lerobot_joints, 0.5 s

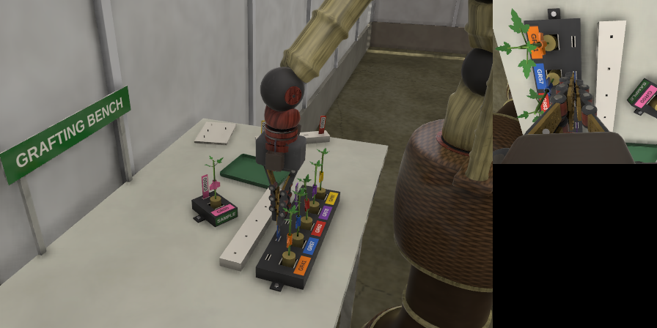R joints -65 17 33 87 0 42 -42, 270 527 97, 0 0 -100, 95 30 0, 1. Torso joints 247. Base. Camera -208 1210 669, 56 -68 -48, -77 -63 -1
{"j1.pos": -65.5, "j2.pos": 16.9, "j3.pos": 33.2, "j4.pos": 87.5, "j5.pos": 0.1, "j6.pos": 42.0, "j7.pos": -42.3, "grip.pos": 1, "t1.pos": 247.4, "forward.pos": 0.0, "left.pos": 0.0, "turn_left.pos": 0.0}

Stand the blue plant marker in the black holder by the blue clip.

{"j1.pos": -65.5, "j2.pos": 17.0, "j3.pos": 33.1, "j4.pos": 87.3, "j5.pos": 0.1, "j6.pos": 42.1, "j7.pos": -42.3, "grip.pos": 3, "t1.pos": 247.4, "forward.pos": 0.0, "left.pos": 0.0, "turn_left.pos": 0.0}
